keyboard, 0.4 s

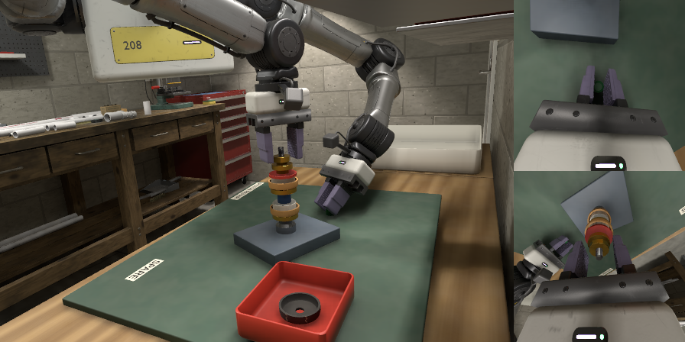R 31 128 615, 0 100 0, -94 0 -35, 42. L 126 266 723, -61 71 -35, -50 0 87, 18. Base. Camera 306, -2 25 97, 100 8 0

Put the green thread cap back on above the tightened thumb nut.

R> a14 r43 s13 L> a6 r64 s6 x18
